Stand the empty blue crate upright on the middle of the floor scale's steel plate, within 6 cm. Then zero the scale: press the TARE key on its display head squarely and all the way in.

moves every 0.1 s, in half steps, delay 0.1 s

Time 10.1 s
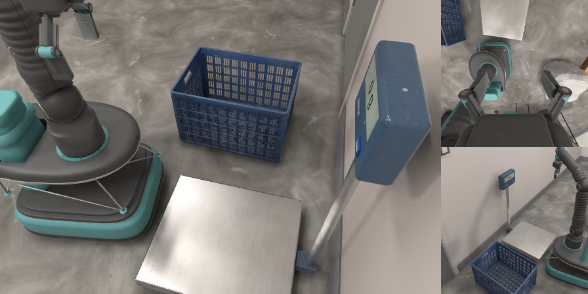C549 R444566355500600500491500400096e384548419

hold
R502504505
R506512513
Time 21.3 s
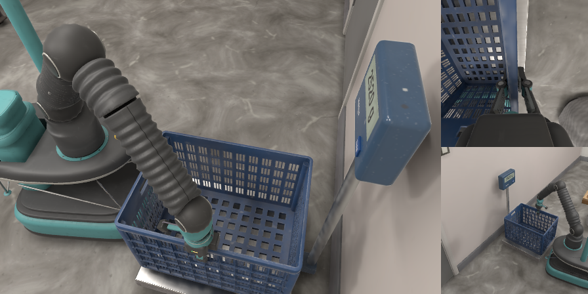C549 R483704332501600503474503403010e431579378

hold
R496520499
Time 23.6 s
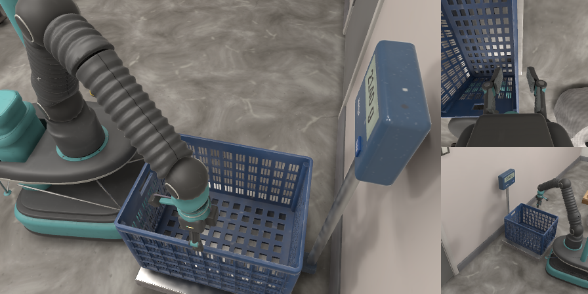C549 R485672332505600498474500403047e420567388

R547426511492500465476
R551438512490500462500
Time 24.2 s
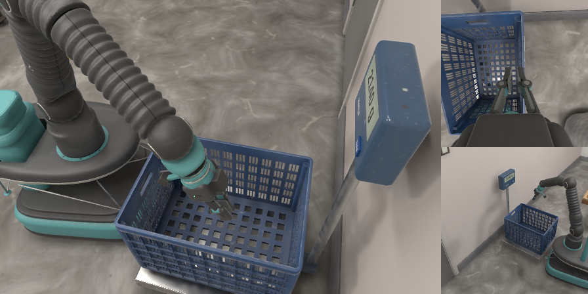C549 R500651336542590488474499403007e410558399

R551444512491500460500
R552444510489500462500
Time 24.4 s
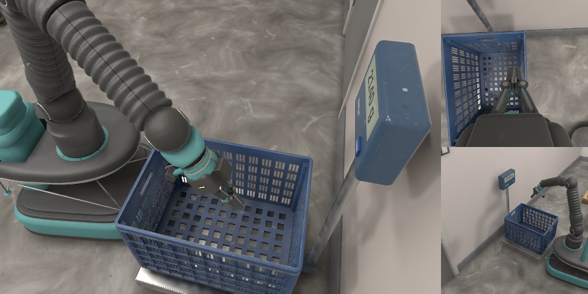C549 R506645337554583486474500403000e408556401

R551446512489500462500
R547448511490500464500
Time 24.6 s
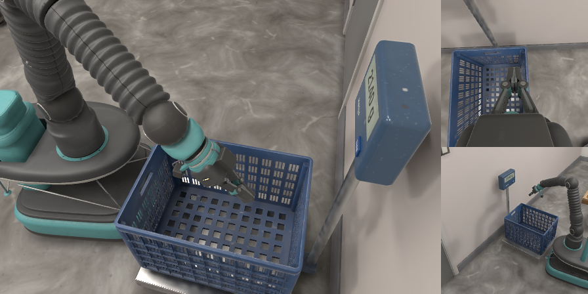C549 R511639338565574482474500403000e406555404

R543452510491500467500
R541452509493500468500
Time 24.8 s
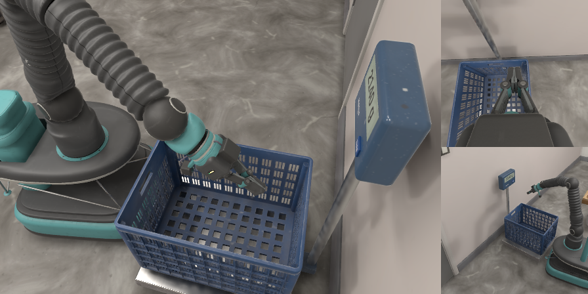C549 R516634340574565480474500403000e405555405

R541454511492500469500
R541456511492498469500
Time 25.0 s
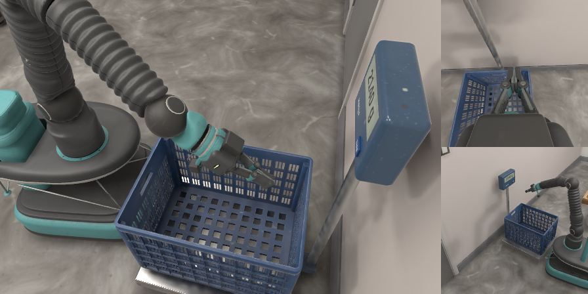C549 R520629341580555478474500404000e405554406

R541454509491498467500
R542450507491500467500
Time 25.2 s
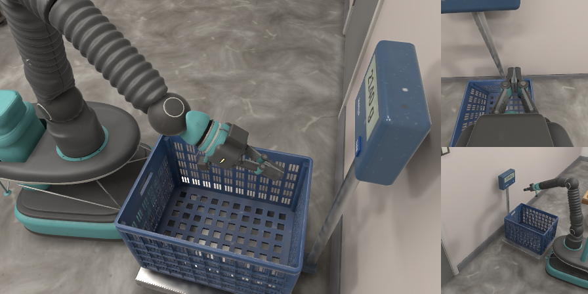C549 R525624342586546477474500403000e405554407

R545446510490500464500
R549444512490500462500
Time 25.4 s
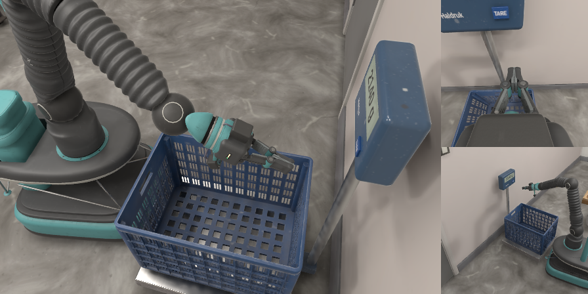C549 R529619343591534476474500403000e406555407

R547444511489502462500
R545444510489502462500
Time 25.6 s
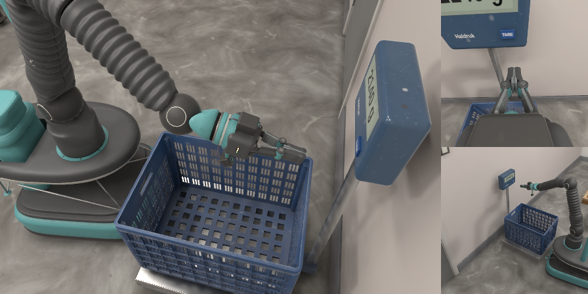C549 R534613344595521475474500403000e408555406

R537456509492500469500
R526470505495500479500
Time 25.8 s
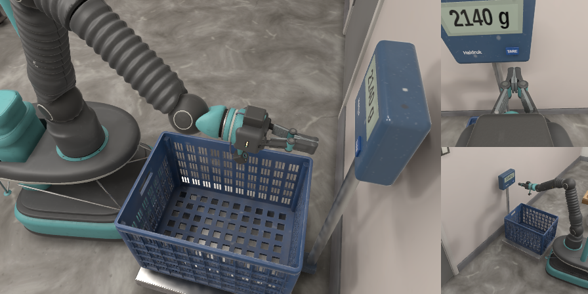C549 R539608345596508474474500404000e411556406

R514482503496500488500
R506492502
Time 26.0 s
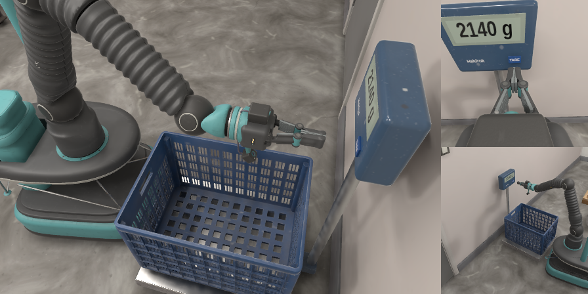C549 R541605346596501474474500404000e413557405

hold
hold
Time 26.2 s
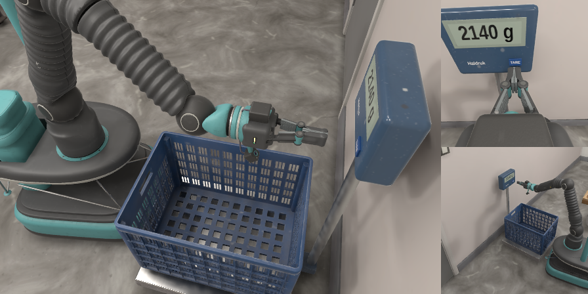C549 R542605346596500474474499404000e414558405

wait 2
R498500499
R497502497
hold
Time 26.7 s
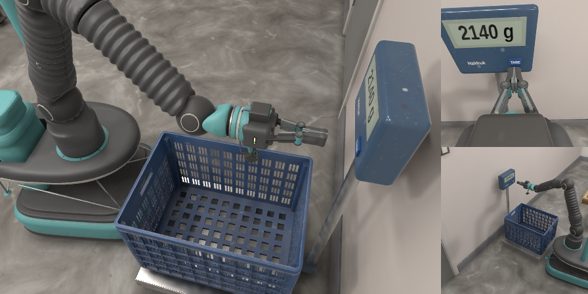C549 R542605346596500474474500404000e414558405

hold
hold
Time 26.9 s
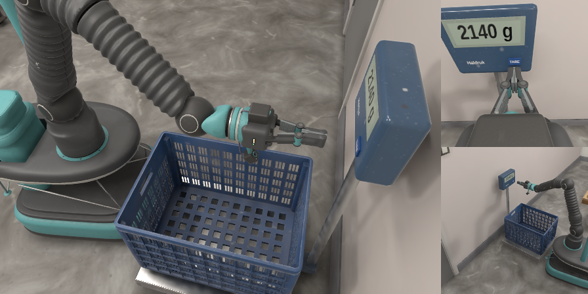C549 R541605345596500474474500404000e414558405

R517500494
R534502489
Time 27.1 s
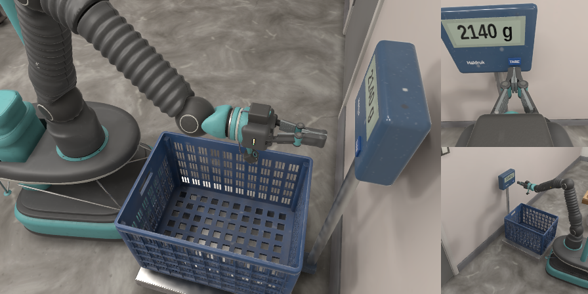C549 R542605345596500474474500404000e414558405

R546506485
R548504486
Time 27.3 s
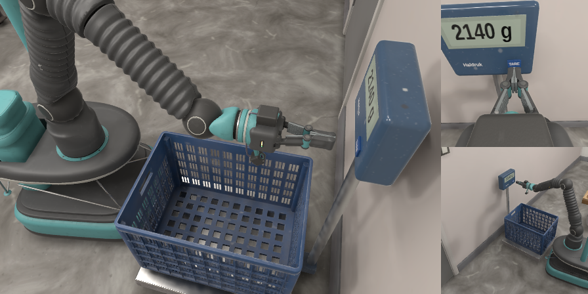C549 R546605344596500474474500404000e416559404

R541504487
R531500492
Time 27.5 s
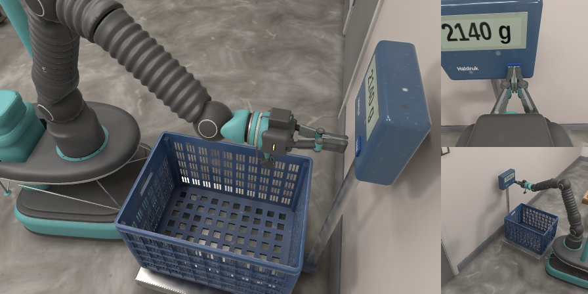C549 R551606342596500474474500404000e420561402

R521498495
R518500496
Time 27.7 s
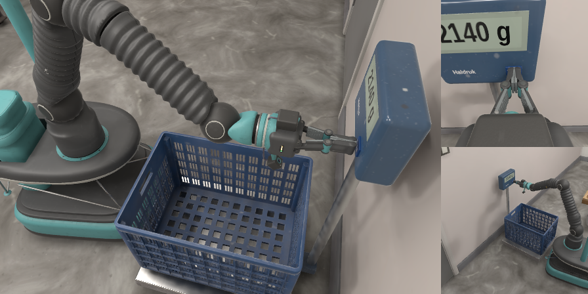C549 R554606342596500474474499404000e423563401

R514500497
R517500495
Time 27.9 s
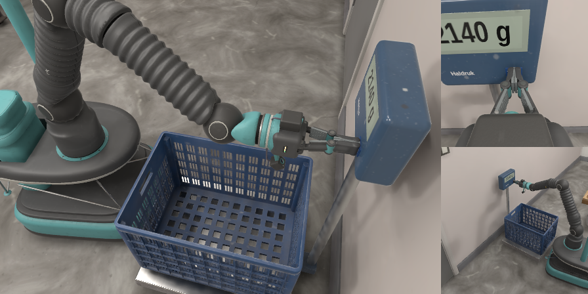C549 R555606341596500474474499404000e424564401

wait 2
R508500496
R497500501
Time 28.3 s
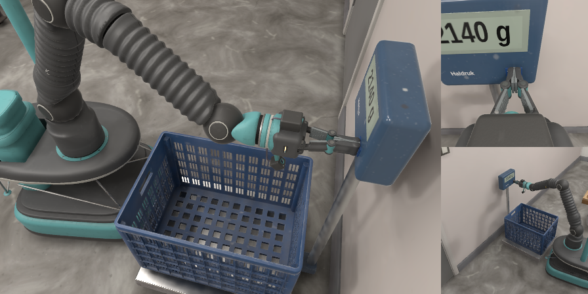C549 R555606341596500474474499404000e424564400

R476500506
R450500514500500500540
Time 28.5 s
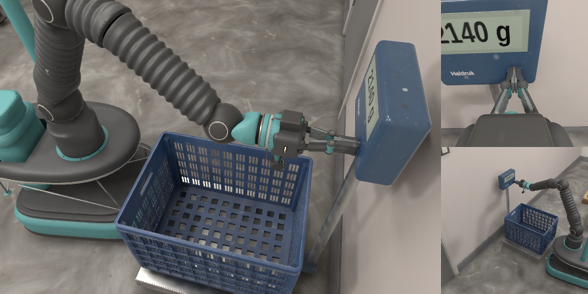C549 R555606341596500474474500404000e424564401

R429498519500500500540
R419498523500500500540
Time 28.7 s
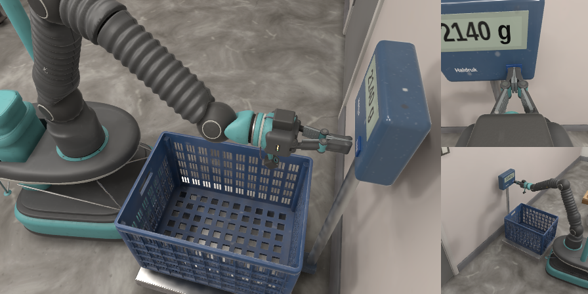C549 R550606343596500474474500404000e420561402

R417498523500500500540
R422500520500500500540
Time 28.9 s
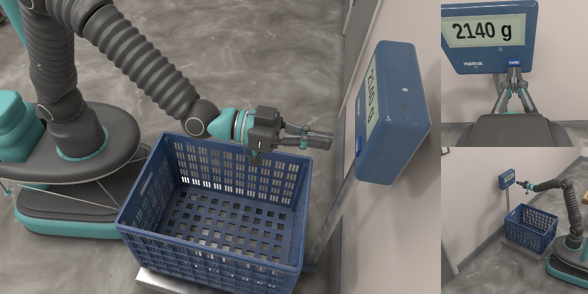C549 R544606345596500474474500404000e414558405

R441500516502498501540
R462500510502498501540
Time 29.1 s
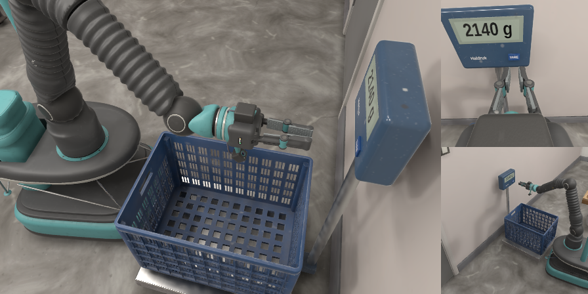C549 R533606347596500473473499404025e408555407

R483500505500500500540
R495502502500500500540
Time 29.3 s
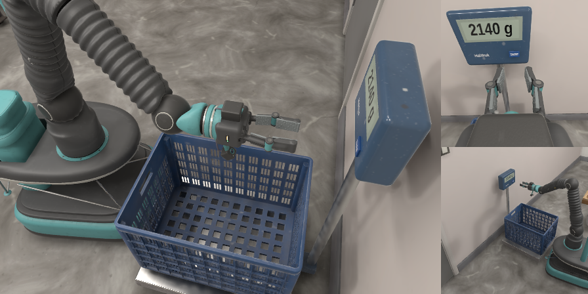C549 R529606348597500474474500403043e405554409

R499500502500500500539
hold
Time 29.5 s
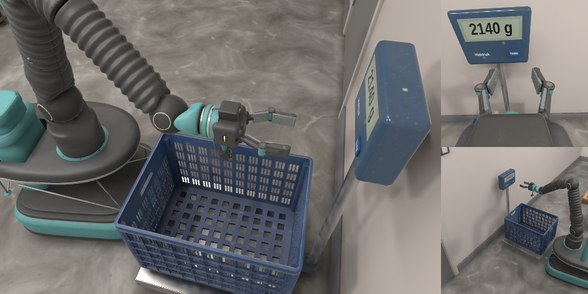C549 R528606349597500474474500403076e405554409

hold
hold
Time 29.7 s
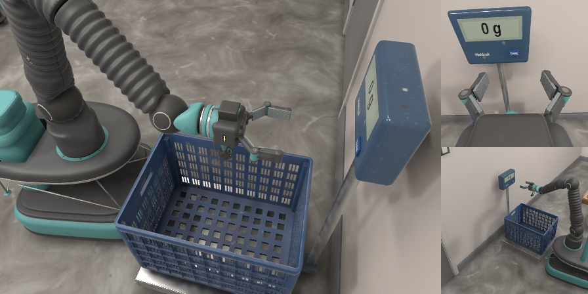C549 R528606349597500474474500403096e405554409

hold
hold
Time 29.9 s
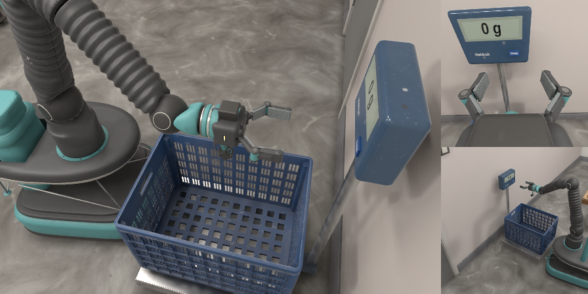C549 R528606349597500474474500403096e405554409

hold
hold
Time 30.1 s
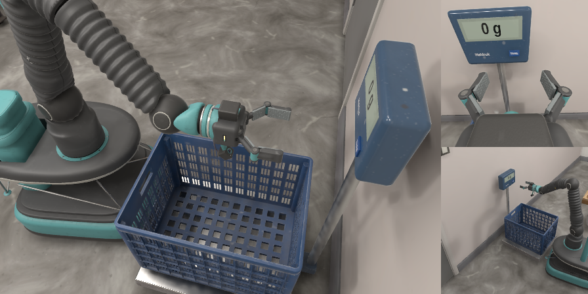C549 R528606349597500474474500403096e405554409

hold
hold
